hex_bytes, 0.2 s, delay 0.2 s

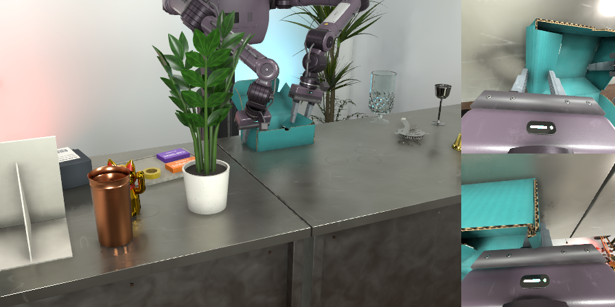R 51 581 1673, -18 88 44, -93 0 -37, 9. L 236 539 1742, -23 97 -9, -90 -25 -35, 42. Base. Camera 603, 0 36 93, 100 1 0

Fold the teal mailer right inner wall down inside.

805808800800800800EB97DE7CB8859325667CFD58800800800
